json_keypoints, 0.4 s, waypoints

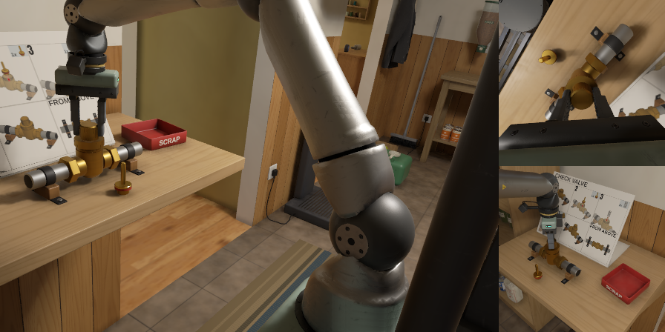R 627 21 996, 0 0 -100, 71 70 0, 35. Camera -68 549 1297, 47 -80 -38, -83 -54 12
{"arm": {"points": [626.8, 20.4, 1115.6, 607.1, 1.2, 995.5, 646.5, 40.1, 995.6]}}

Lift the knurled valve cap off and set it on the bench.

{"arm": {"points": [626.9, 20.4, 1118.7, 626.5, 10.0, 998.7, 627.2, 31.0, 998.7]}}
